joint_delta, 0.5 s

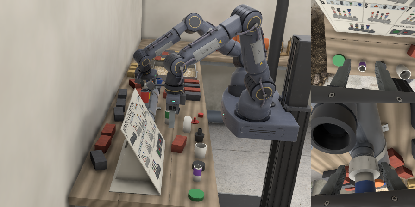R joints -13 63 1 65 -48 84 -39, 560 -183 156, -15 -54 -83, 96 -27 0, 65. L joints 12 20 -22 89 -11 62 -28, 421 461 252, 0 0 -100, 0 -100 0, 43. Torso joints 563. Base. Camera 415 1753 859, 5 -92 -38, -100 -7 5

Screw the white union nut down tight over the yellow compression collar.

R493378510769289246311500 L500501500499500500500500 B500500500
